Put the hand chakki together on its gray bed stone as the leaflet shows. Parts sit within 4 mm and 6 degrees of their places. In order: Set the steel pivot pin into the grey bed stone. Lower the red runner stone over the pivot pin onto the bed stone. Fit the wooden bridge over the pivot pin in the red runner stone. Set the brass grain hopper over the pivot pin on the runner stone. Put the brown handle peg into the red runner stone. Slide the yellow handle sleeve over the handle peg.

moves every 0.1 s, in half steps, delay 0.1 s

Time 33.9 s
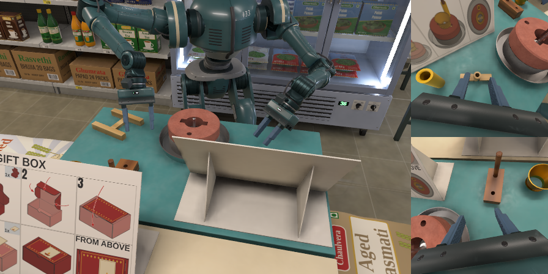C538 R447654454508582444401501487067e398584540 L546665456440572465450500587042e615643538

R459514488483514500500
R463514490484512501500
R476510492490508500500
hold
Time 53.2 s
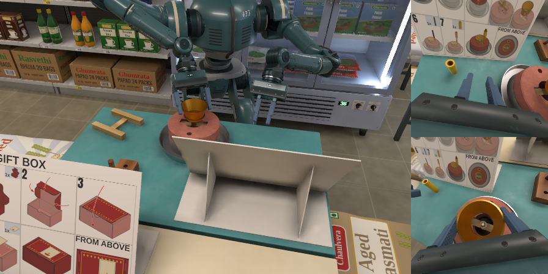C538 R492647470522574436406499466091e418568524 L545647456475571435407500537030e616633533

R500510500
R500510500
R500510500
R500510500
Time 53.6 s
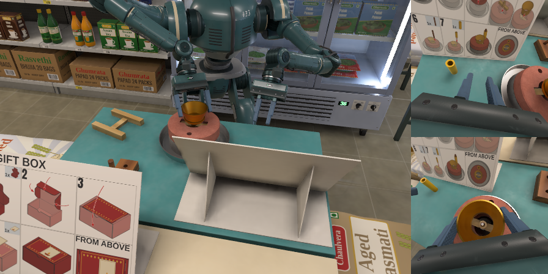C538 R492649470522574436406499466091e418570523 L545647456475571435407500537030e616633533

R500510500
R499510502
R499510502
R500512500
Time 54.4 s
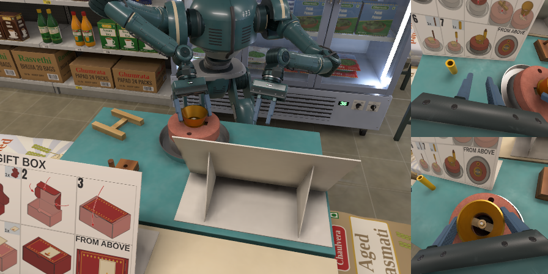C538 R492653470522574436406499467091e418573521 L545647456475571435407500537030e616633533

R500500500500500500500
hold
hold
hold
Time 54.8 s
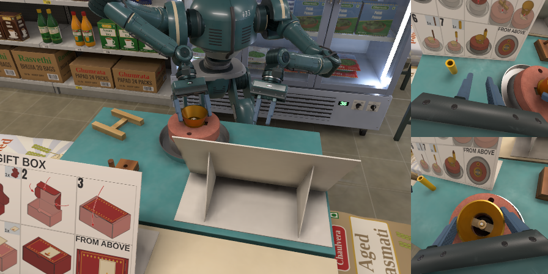C538 R492653470522573436406499467091e418573521 L545647456475571435407500537030e616633533

hold
hold
R500500503502500501519
hold
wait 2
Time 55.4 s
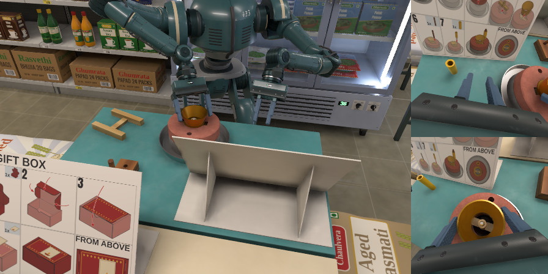C538 R492653470522574436406499467100e418573521 L545647456475571435407500537030e616633533

hold
R498490503
R496478509
R494462515
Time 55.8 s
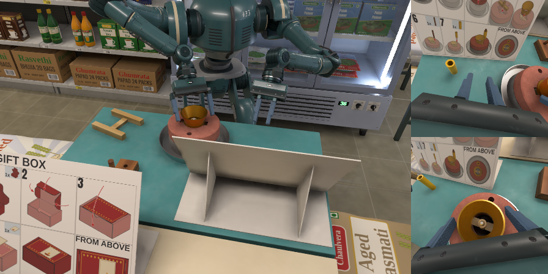C538 R492652471522574436406499467110e418572521 L545647456475571435407500537030e616633533

R489452515500502500500
R478450503500504500500
R461454489500506500460
R442468465500510500460
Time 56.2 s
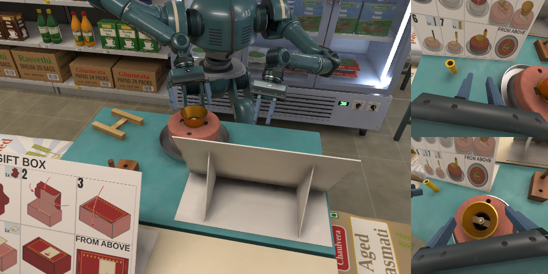C538 R489643473521574436405499468110e413569529 L545647456474571435407500537030e616633533

R429484445500512500460
R423498433502512501460
R421506429502514501460
R423512429500514500462
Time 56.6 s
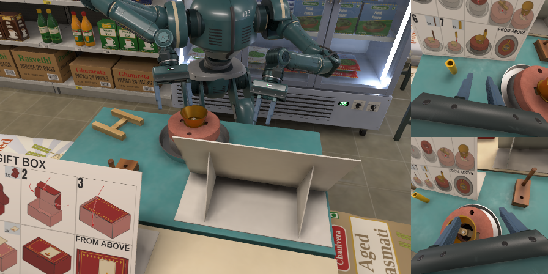C538 R475638462516574435403499475082e406573536 L545647456474571435407500537030e616633533

R423516429500514500500
R423520429500514500500
R425520427500514500500
R426522428500514500500
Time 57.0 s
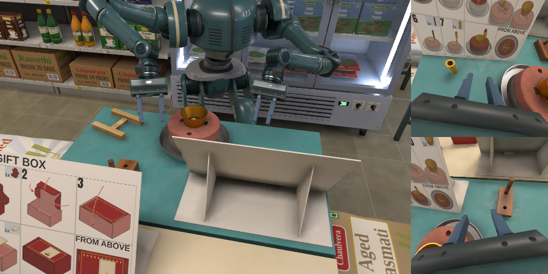C538 R458642446509575434401499486046e404577535 L545647456475571435407500537030e616633533

R429522431500514500500
R441520439500510500500
R452516447497508500500
R457514454497508500500
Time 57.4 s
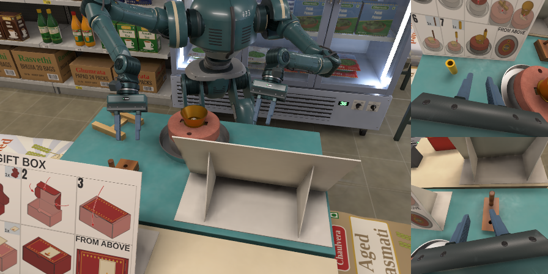C538 R442647431503575434400500495044e407579529 L545647456475571435407500537030e616633533

R459514458500506500500
R473510473500504500500
hold
hold
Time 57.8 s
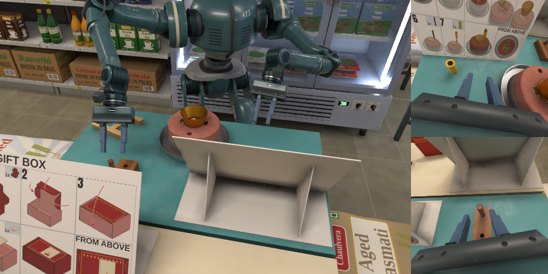C538 R434650422500575434400500500044e410581524 L545647456475571435407500537030e616633533

hold
R500506490
R500512480
R501520476
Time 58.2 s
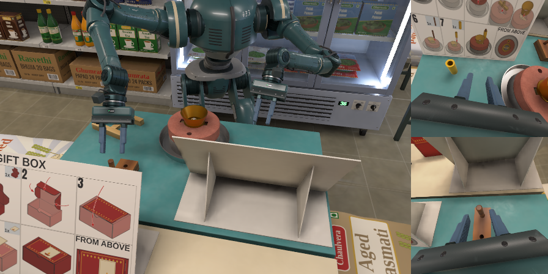C538 R434651421500575433400500500044e410581523 L545647456475571435407500537030e616633533

R500526473500500497500
R500530473
R499532477
R500524483
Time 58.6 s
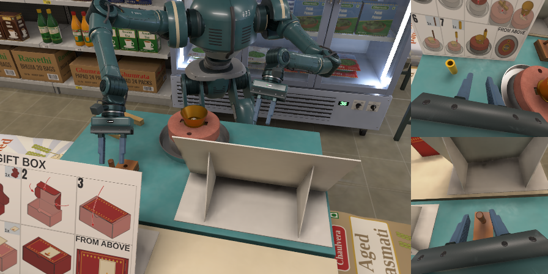C538 R434656416500575434400501500044e414584518 L545647456475571435407500537030e616633533

R501516488
hold
R500502497
hold
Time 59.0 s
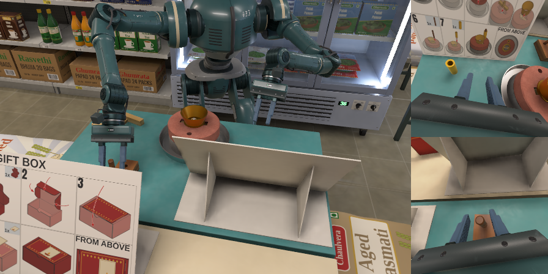C538 R434660413501575434400501500044e416586515 L545647456475571435407500537030e616633533

R500502500499500502460
R499500502499500502460
R500500500500500500461
R500500500
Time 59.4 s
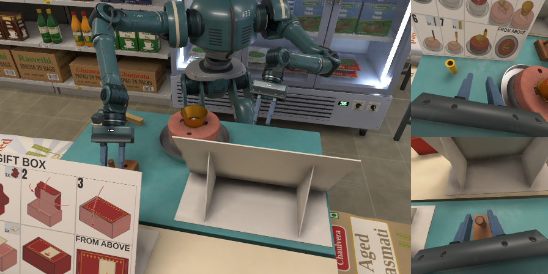C538 R434661413500574433400500500030e417586515 L545647456475571435407500537030e616633533

hold
hold
hold
hold
R500488500
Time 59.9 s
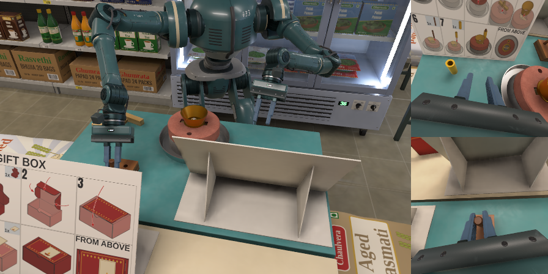C538 R434661413500574433400501500015e417586515 L545647456475571435407500537030e616633533

R500476500
R499466502
R500462503
R506462512500498500500
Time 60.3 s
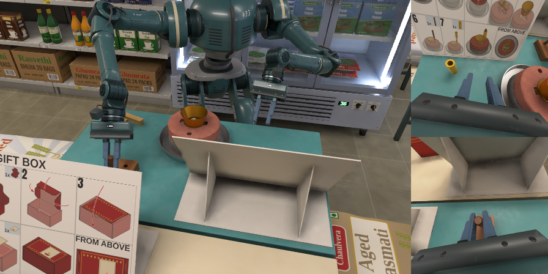C538 R434656413500574433400501500015e416584516 L545647456475571435407500537030e616633533

R515464523500496500500
R525464543500492500500
R536462559502486501500
R543460569502484501500
